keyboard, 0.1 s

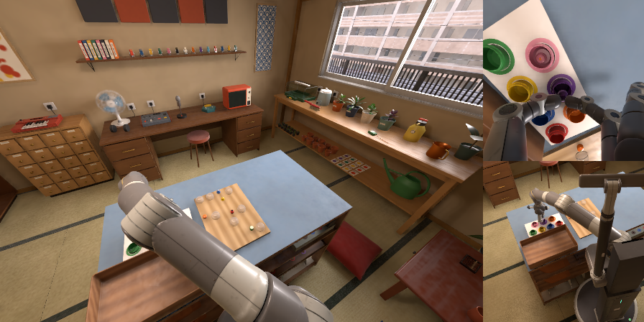R -436 780 521, 1 100 7, 9 -7 99, 5, tips 0 -16 158, 30 120 161, 0 12 160, -30 118 163. Base. Camera 853, 0 61 79, 100 0 0

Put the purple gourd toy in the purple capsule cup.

> f4 x3
